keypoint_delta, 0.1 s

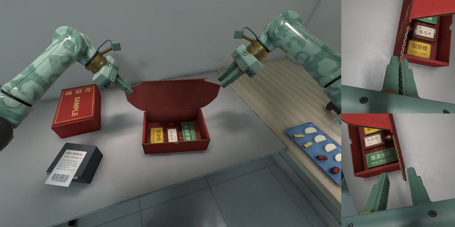R 191 321 450, -59 81 -4, -5 2 100, 30. L -153 348 431, 59 81 3, 6 -1 -100, 2. Base. Head 0 48. Camera 547, 0 74 67, 100 0 0

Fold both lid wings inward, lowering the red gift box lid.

R493510502502500498500500498 L500500500500499504500499495 B500500500
